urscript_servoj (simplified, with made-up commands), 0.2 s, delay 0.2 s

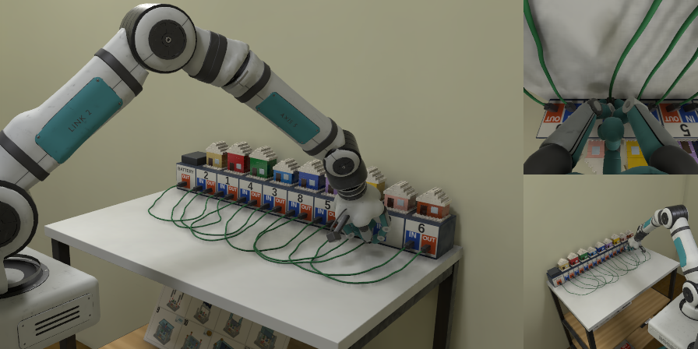R joints 25 40 87 33 25 -88, 748 -251 31, 55 0 -83, 67 59 45, 17, tips 0 14 125, -15 7 106, 9 7 143, 16 -19 80, -9 -6 144. Torso joints 541. Base. Camera -357 -831 504, 76 60 -27, 62 -78 2
servoj([0.4313, 0.6969, 1.5203, 0.5769, 0.4438, -1.5278])
rq_move(227)
set_thumb([0.000, 0.014, 0.125])
set_index([-0.015, 0.007, 0.106])
set_middle([0.009, 0.007, 0.143])
set_ring([0.016, -0.019, 0.080])
set_little([-0.009, -0.006, 0.144])
set_torso([0.541])
set_base([0.000, 0.000, 0.0000])

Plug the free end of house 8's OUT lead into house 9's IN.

servoj([0.4249, 0.7158, 1.4851, 0.5530, 0.4538, -1.4970])
rq_move(217)
set_thumb([0.000, 0.028, 0.102])
set_index([-0.020, 0.007, 0.094])
set_middle([-0.008, -0.007, 0.129])
set_ring([0.013, -0.017, 0.093])
set_little([0.009, 0.004, 0.129])
set_base([0.000, 0.000, 0.0003])
